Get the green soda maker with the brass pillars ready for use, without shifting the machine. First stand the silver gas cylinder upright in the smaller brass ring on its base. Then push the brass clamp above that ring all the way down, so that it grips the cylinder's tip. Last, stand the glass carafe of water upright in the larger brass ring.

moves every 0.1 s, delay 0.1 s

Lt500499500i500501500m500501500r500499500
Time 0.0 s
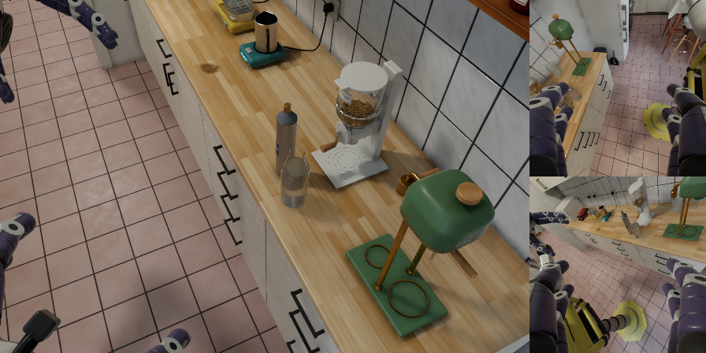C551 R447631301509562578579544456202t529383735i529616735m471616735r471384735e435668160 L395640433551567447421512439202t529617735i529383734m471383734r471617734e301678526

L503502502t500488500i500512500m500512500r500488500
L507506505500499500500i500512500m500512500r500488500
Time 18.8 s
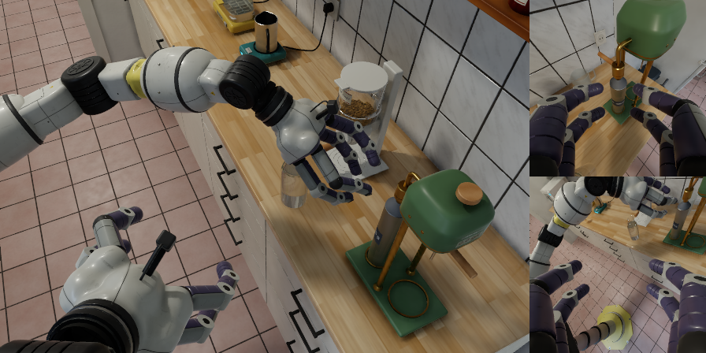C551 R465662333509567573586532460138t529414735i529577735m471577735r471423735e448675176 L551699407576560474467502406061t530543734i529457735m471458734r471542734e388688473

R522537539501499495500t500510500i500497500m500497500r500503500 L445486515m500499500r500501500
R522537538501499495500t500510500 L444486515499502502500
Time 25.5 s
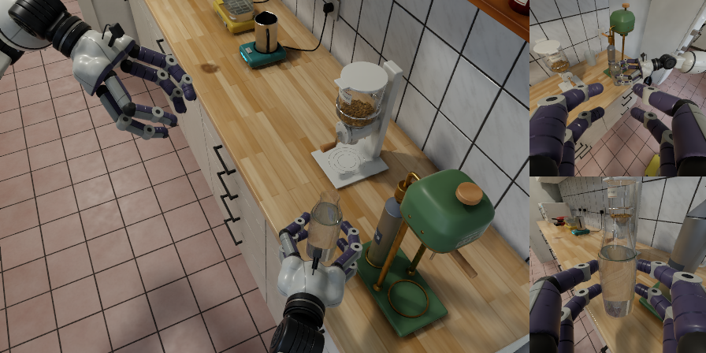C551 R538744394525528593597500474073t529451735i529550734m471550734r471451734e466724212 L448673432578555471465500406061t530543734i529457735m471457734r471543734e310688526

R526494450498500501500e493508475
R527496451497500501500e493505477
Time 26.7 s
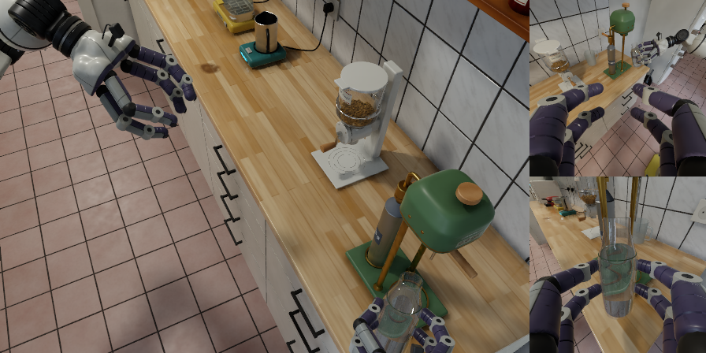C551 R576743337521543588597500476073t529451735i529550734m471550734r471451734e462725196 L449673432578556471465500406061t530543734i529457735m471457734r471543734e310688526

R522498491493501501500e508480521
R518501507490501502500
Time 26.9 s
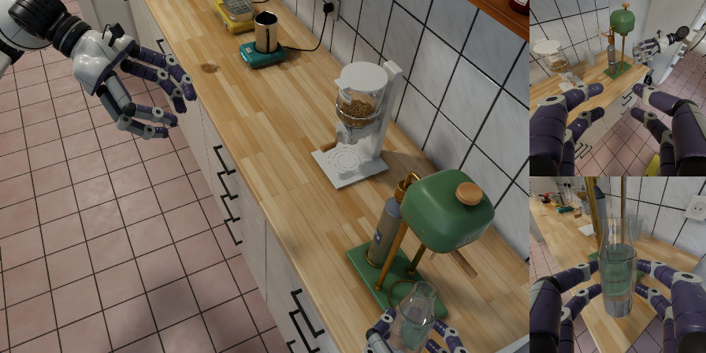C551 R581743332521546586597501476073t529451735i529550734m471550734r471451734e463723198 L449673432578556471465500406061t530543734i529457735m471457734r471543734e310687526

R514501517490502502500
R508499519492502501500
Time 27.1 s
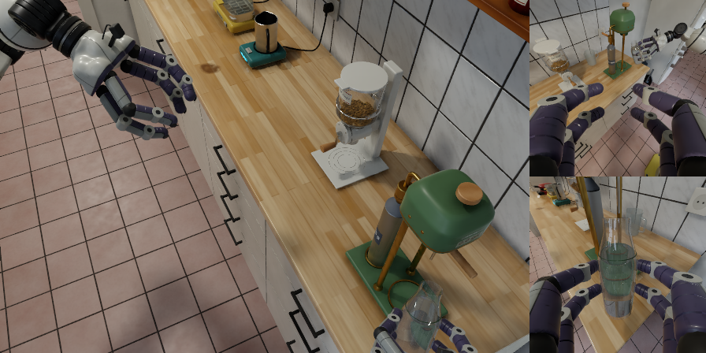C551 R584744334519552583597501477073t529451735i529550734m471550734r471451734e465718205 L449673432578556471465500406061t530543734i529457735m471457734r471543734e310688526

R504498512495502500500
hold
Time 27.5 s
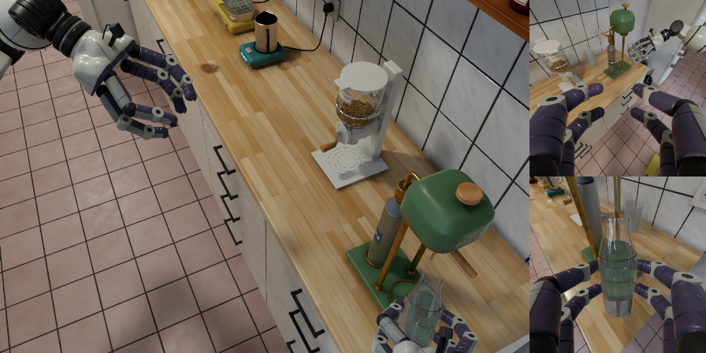C551 R586745339520557579597500475073t529451735i529550734m471550734r471451734e467714215 L449673432578556471465500406061t530543734i529457735m471457734r471543734e310688526

hold
hold
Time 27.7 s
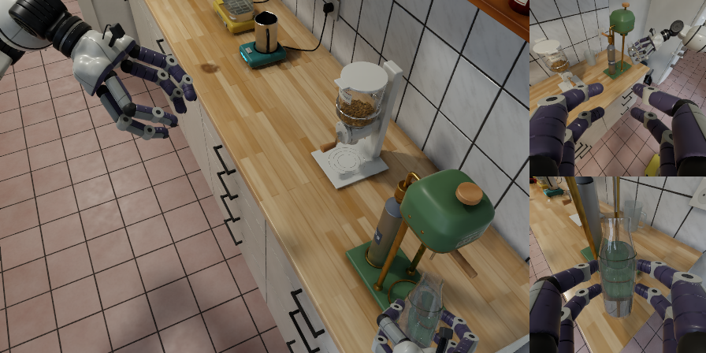C551 R586745339520557579597500475073t529451735i529550734m471550734r471451734e467714214 L449673432578556471465500406061t530543734i529457735m471457734r471543734e310688526

hold
R499497500
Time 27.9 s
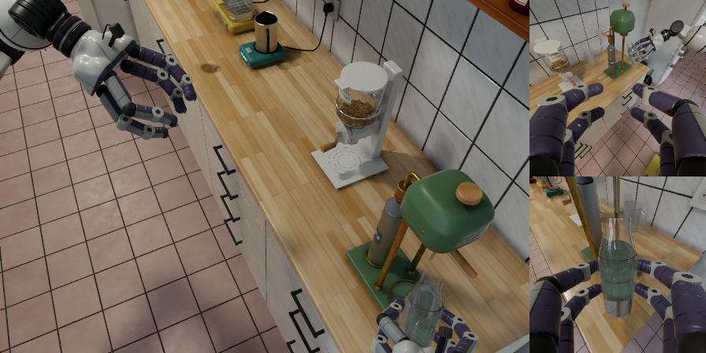C551 R586745339520557579597500475073t529451735i529550734m471550734r471451734e467714214 L448673432578556471465500406061t530543734i529457735m471457734r471543734e310688526

hold
R498497501
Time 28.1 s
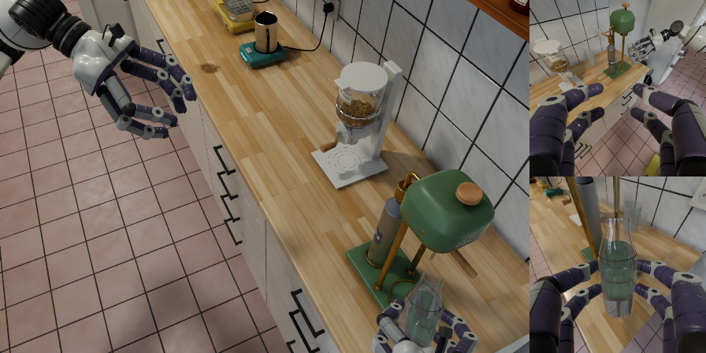C551 R586745339520557579597500475073t529451735i529550734m471550734r471451734e467714214 L448673432578556471465500406061t530543734i529457735m471457734r471543734e310688526

R499497500
hold
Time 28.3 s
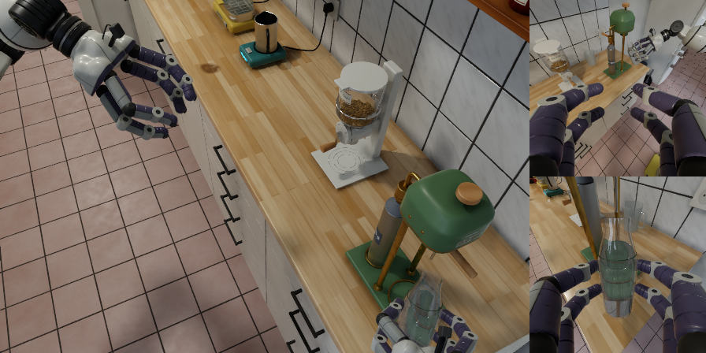C551 R586745339520557579597500475073t529451735i529550734m471550734r471451734e467714214 L448673432578556471465500406061t530543734i529457735m471457734r471543734e310688526

R500497500
R499500503
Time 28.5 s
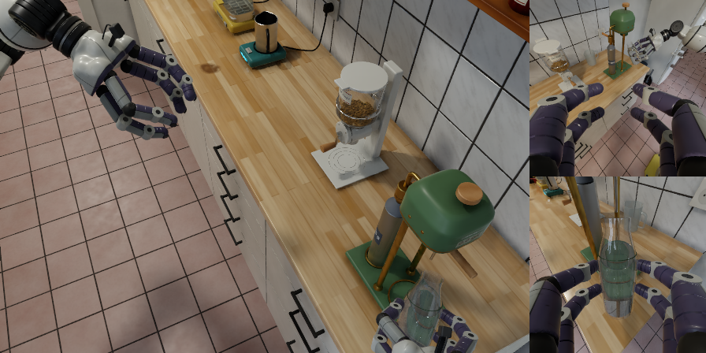C551 R586745339520557579597500475073t529451735i529550734m471550734r471451734e467714214 L448673432578556471465500406061t530543734i529457735m471457734r471543734e310688526

R500503506
R502503511
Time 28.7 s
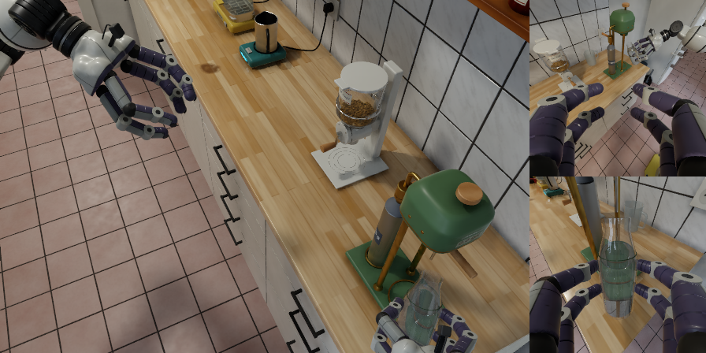C551 R586746340520557579597500475073t529451735i529550734m471550734r471451734e467714215 L448673432578556471465500406061t530543734i529457735m471457734r471543734e310688526

R504500515
R504497518
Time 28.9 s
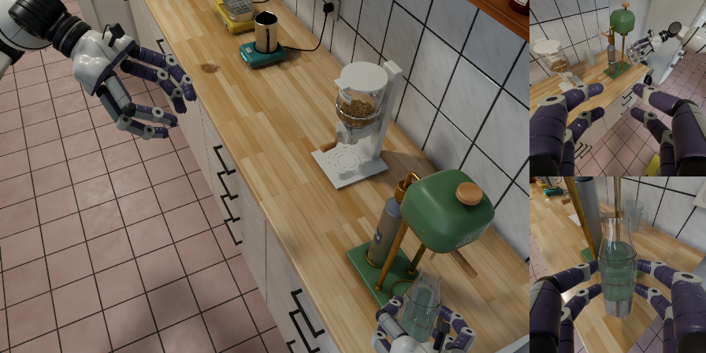C551 R587747343520557580597500475073t529451735i529550734m471550734r471451734e467714217 L448673432578556471465500406061t530543734i529457735m471457734r471543734e310688526

R504496518
R503496514501501499500
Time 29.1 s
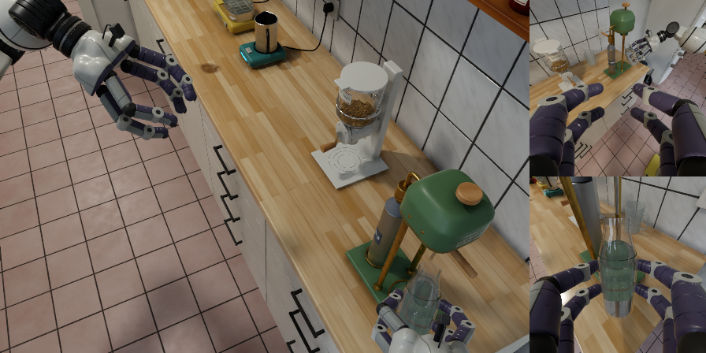C551 R587747347520557580597500476073t529451735i529550734m471550734r471451734e468714222 L448673432578556471465500406061t530543734i529457735m471457734r471543734e310688526

R503496511503501499500
R503496510506501498500
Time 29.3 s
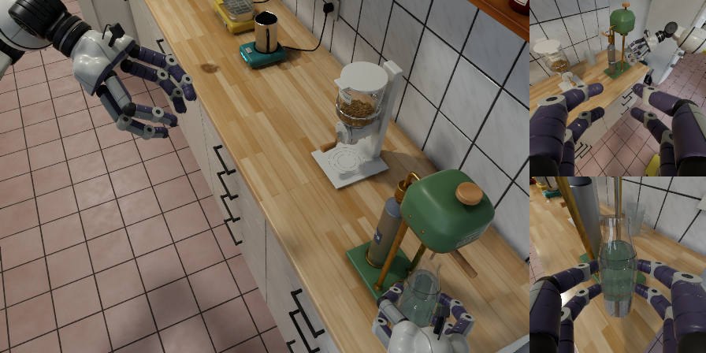C551 R588747350520556580597500475073t529451735i529550734m471550734r471451734e468714226 L448673432578556471465500406061t530543734i529457735m471457734r471543734e310688526

R503496511508501497500
R503499512511501496500
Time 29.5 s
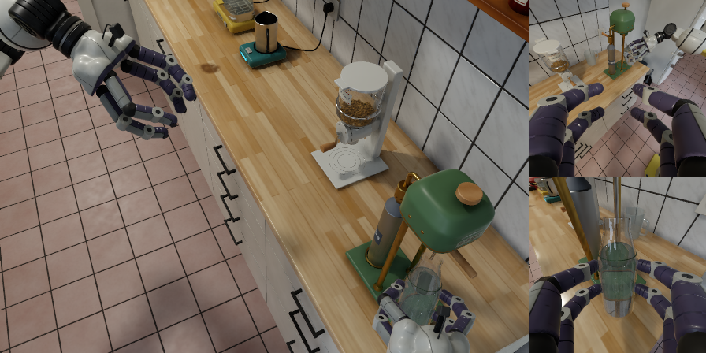C551 R589746352521553582597500475073t529451735i529550734m471550734r471451734e468716227 L448673432578556471465500406061t530543734i529457735m471457734r471543734e310688526

R503500511514500496500e497528494
R502504510515500496500e497532496
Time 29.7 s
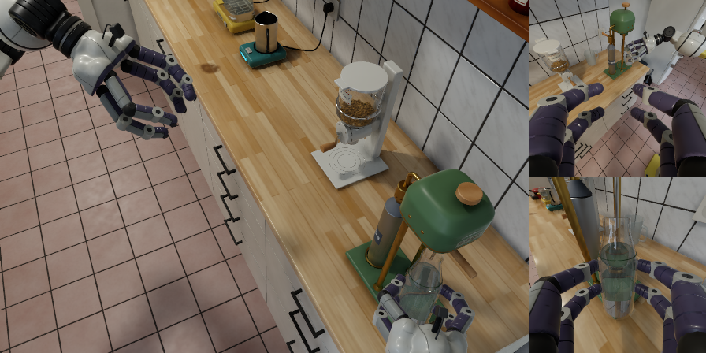C551 R590746355523546586597500475073t529451735i529550734m471550734r471451734e468720226 L448673432578556471465500406061t530543734i529457735m471457734r471543734e310688526

R502505511515500496500e496534500
R502506512515500496500e495535505
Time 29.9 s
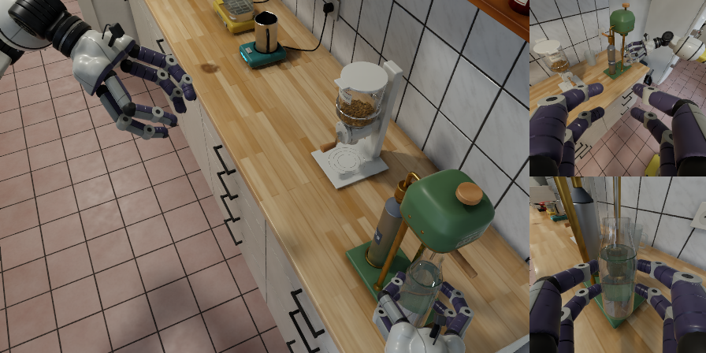C551 R590747357523536590597500475073t529451735i529550734m471550734r471451734e467726226 L448673432578556471465500406061t530543734i529457735m471457734r471543734e310687526

R503505513515500496500e494533510
R503505512513501497500
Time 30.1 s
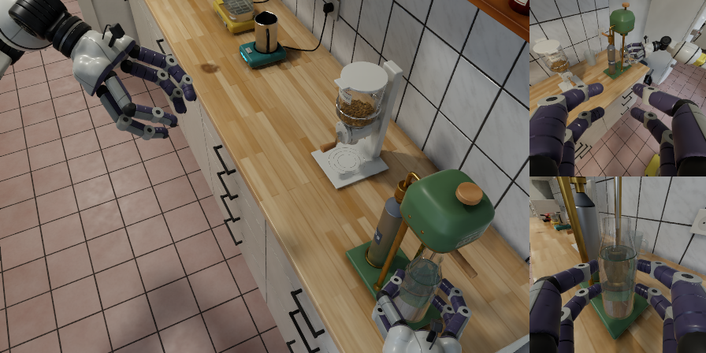C551 R591748360524526594597500476073t529451735i529550734m471550734r471451734e466733227 L449673432578556471465500406061t530543734i529457735m471457734r471543734e310688526

R502504510510501498500
R501503505506501499500
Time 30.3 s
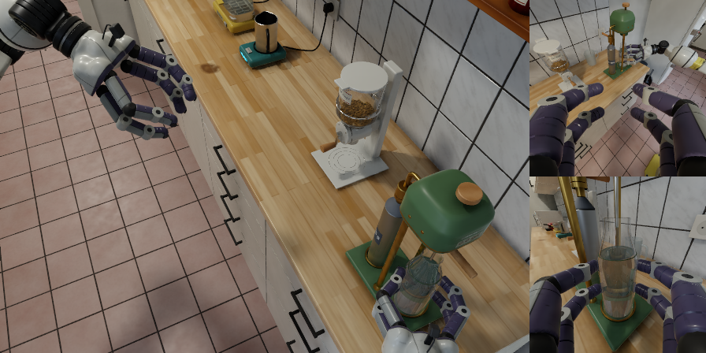C551 R592749363524517595597500475073t529451735i529550734m471550734r471451734e465738230 L449673432578556471465500406061t530543734i529457735m471457734r471543734e310688526

R500501501
R499500499
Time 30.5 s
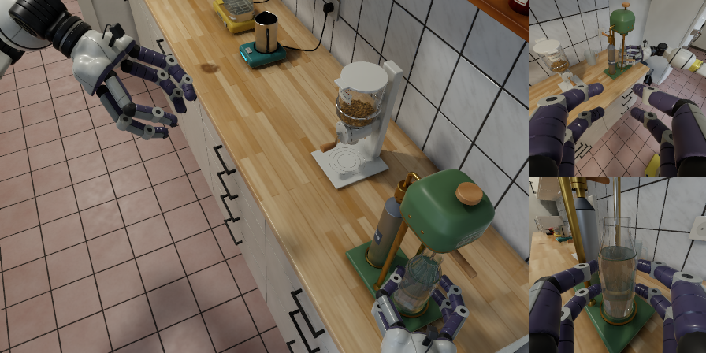C551 R592750364525514596597500475073t529451735i529550734m471550734r471451734e465742232 L449673432578556471465500406061t530543734i529457735m471457734r471543734e310688526

R498501500
R499503500
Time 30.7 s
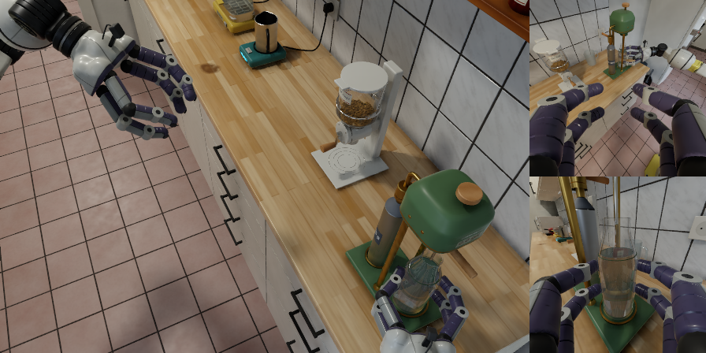C551 R592751363525514596597500475073t529451735i529550734m471550734r471451734e464742231 L448673432578556471465500406061t530543734i529457735m471457734r471543734e310688526

R500503500501500499500
hold
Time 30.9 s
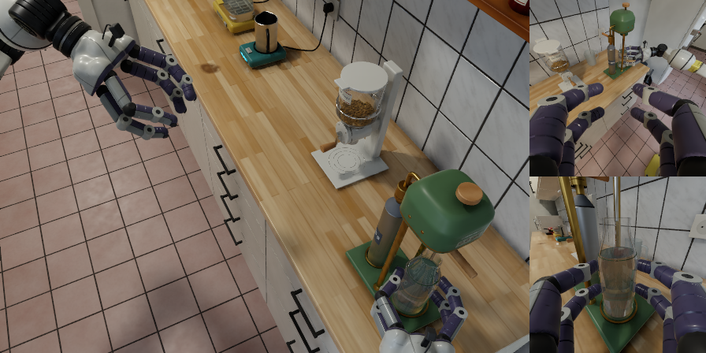C551 R592752364525514596597500475073t529451735i529550734m471550734r471451734e464743231 L448673432578556471465500406061t530543734i529457735m471457734r471543734e310688526

hold
Rt500522494i500468491m500468491r500532491
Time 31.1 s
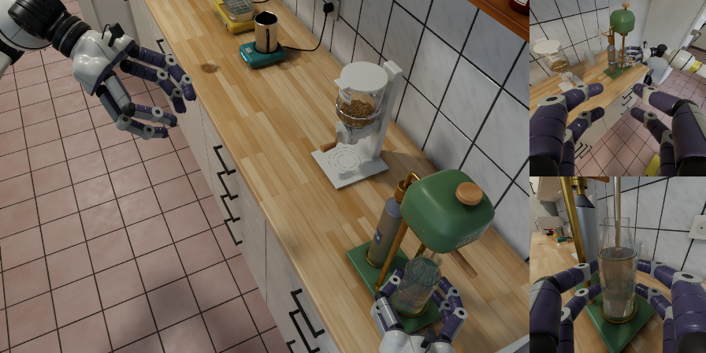C551 R592752363525513596597500475073t529451735i529550734m471550734r471451734e464743232 L448673432578556471465500406061t530543734i529457735m471457734r471543734e310688526

R500501500500500500500t500511498i500484497m500484497r500515497
Rt500499500i500500501m500500501r500500501
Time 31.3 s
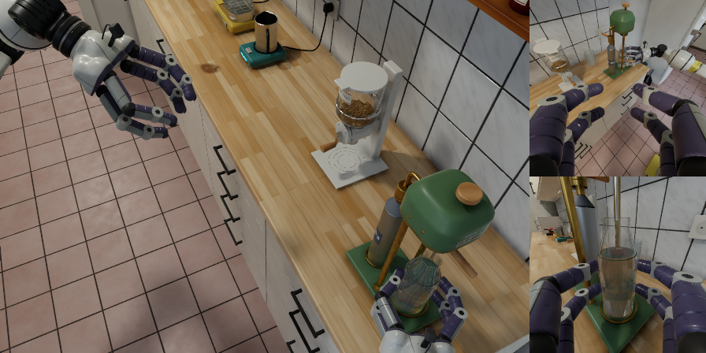C551 R592752363525514596597500475074t529451735i529550734m471550734r471451734e464743232 L448673432578556471465500406061t530543734i529457735m471457734r471543734e310688526

Rt500498500i500502500m500502500r500498500
Rt500496500i500504500m500504500r500496500
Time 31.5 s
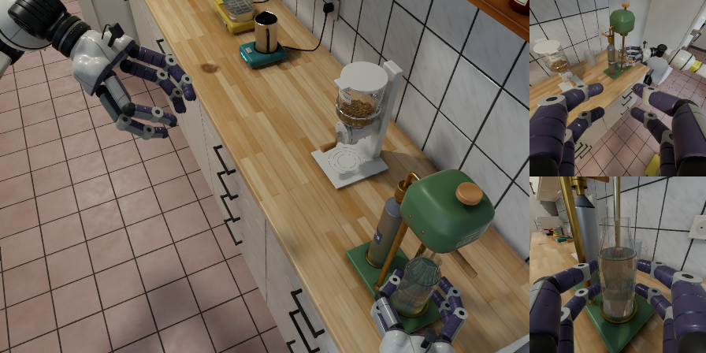C551 R592752363525514596597500475077t529449735i529551735m471551735r471449735e464743232 L448673432578556471465500406061t530543734i529457735m471457734r471543734e310688526

Rt500494499i500506499m500506499r500494499
Rt500495500i500506500m500506500r500494500
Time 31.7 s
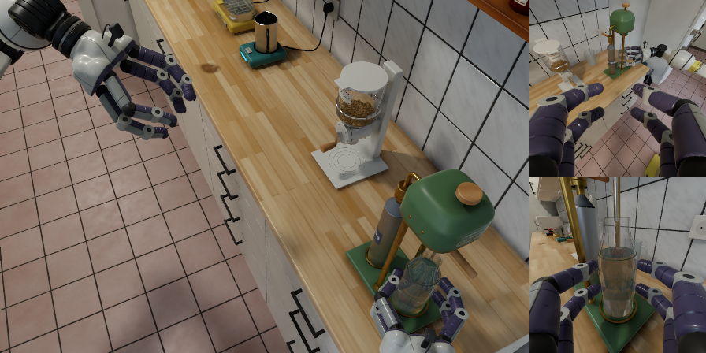C551 R592752363525514596597500475081t529447735i529553735m471554735r471447735e464743232 L448673432578556471465500406061t530543734i529457735m471457734r471543734e310688526

Ri500503500m500502500r500497500
hold
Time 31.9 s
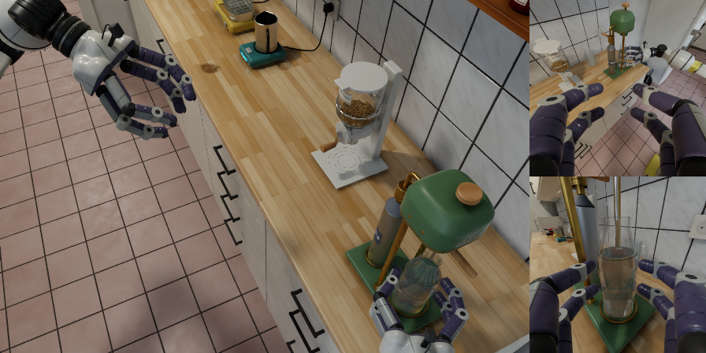C551 R592752364525514596597500475089t529443735i529557735m471558734r471443735e464743232 L448673432578556471465500406061t530543734i529457735m471457734r471543734e310688526

R498499496t500501500
R497498490
R495496479499500500500
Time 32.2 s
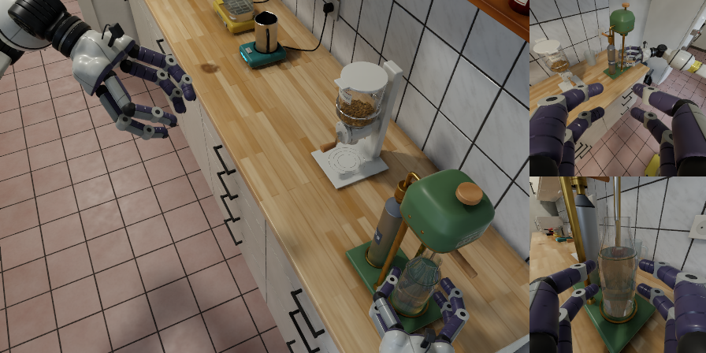C551 R592752363525514596597500475089t529443735i529557735m471557734r471443735e464744231 L448673432578556471465500406061t530543734i529457735m471457734r471543734e310688526

R492494469
R490489463496501502500
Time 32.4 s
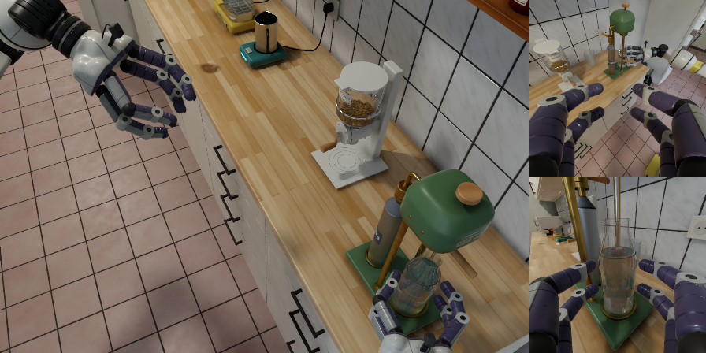C551 R591751360526514596597500474089t529443735i529557735m471557735r471443735e464744227 L448673432578556471465500406061t530543734i529457735m471457734r471543734e310688526

R489485464492503503500e496478447
R489478465488505504500
